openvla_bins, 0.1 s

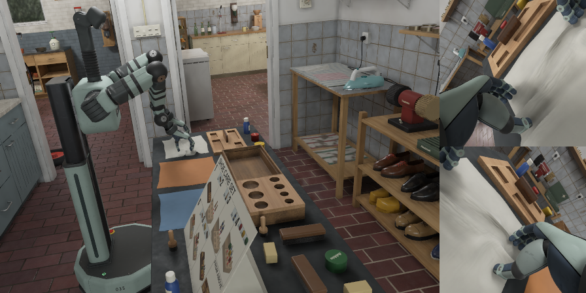R -180 11 1823, 7 92 39, 98 -14 15, 49, tips 13 9 105, 17 70 105, 4 70 105, -11 70 102. L -217 -56 1986, 8 92 39, -98 14 -14, 50, tips 13 -8 104, 18 -71 106, 3 -70 105, -11 -71 102. Base. Camera 728, -8 -92 -39

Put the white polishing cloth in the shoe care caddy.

130 127 128 128 128 128 158 128 128 128 128 128 128 128 128 128 128 128 128 129 128 127 128 128 128 158 128 128 128 128 128 128 128 128 128 128 128 128 128 128 128
